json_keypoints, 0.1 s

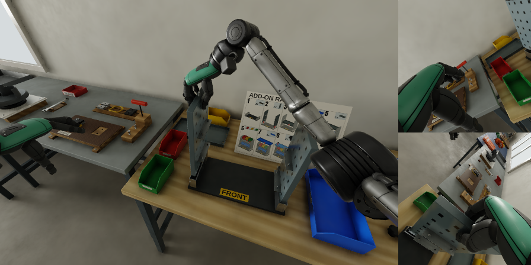R 563 2 360, 11 -3 -99, 23 97 -1, 12, tips 15 32 124, 22 59 125, 4 58 125, -13 57 122, -28 55 109. L 421 344 313, 36 -11 -93, -88 29 -38, 96, tips 15 12 123, 21 -106 124, 4 -106 125, -13 -107 122, -28 -104 102. Base. Head 0 38. Camera 99 0 633, 77 0 -64, 0 -100 0
{"right": {"points": [549.1, 5.7, 479.0, 558.9, -13.5, 359.9, 566.1, 17.2, 359.8], "thumb": [14.9, 32.0, 124.4], "index": [21.8, 58.9, 125.3], "middle": [4.4, 58.3, 125.2], "ring": [-13.3, 56.7, 122.1], "little": [-28.2, 55.3, 109.0]}, "left": {"points": [377.8, 357.2, 424.5, 370.1, 360.3, 291.5, 472.3, 327.1, 335.4], "thumb": [15.1, 12.0, 123.1], "index": [21.1, -105.7, 124.2], "middle": [4.0, -106.2, 125.3], "ring": [-12.5, -106.9, 121.5], "little": [-28.1, -104.4, 102.2]}, "base": [0.0, 0.0, 0.000], "head": [0.000, 0.662]}

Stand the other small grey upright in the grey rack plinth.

{"right": {"points": [547.4, 7.6, 478.5, 559.6, -7.2, 359.6, 564.1, 12.8, 359.4], "thumb": [16.8, 72.1, 103.4], "index": [19.3, 32.5, 111.5], "middle": [4.3, 47.5, 119.2], "ring": [-12.1, 50.9, 119.8], "little": [-27.2, 54.3, 109.1]}, "left": {"points": [377.1, 357.4, 424.7, 369.5, 360.4, 291.7, 471.6, 327.2, 335.7]}, "base": [0.0, -0.1, 0.000], "head": [-0.002, 0.662]}
